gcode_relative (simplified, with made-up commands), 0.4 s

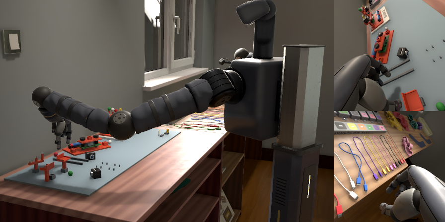R 572 -498 211, -4 -8 -100, 81 -59 1, 13, tips 15 27 124, 15 66 126, 7 44 74, -10 40 66, -22 39 60. L 534 545 109, 1 0 -100, -57 82 -1, 34, tips 15 -12 125, 15 -80 126, 6 -44 75, -10 -40 66, -21 -39 60. Base. Camera -815 1218 551, 73 -65 -21, -66 -75 2

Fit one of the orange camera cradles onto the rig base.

T1 G91 G1 X0.0 Y0.0 Z0.0 A0.0 B0.0 C0.0 S12.0
T2 G91 G1 X-16.7 Y19.2 Z-13.7 A0.1 B0.1 C-5.6 S33.6
T2 M100 (thumb) 0.1 -0.5 -0.1
T2 M100 (index) -0.8 -2.2 -0.2
T2 M100 (middle) -0.4 -0.6 0.0
T2 M100 (ring) 0.1 0.0 1.0
T2 M100 (little) -0.2 -1.0 -0.1
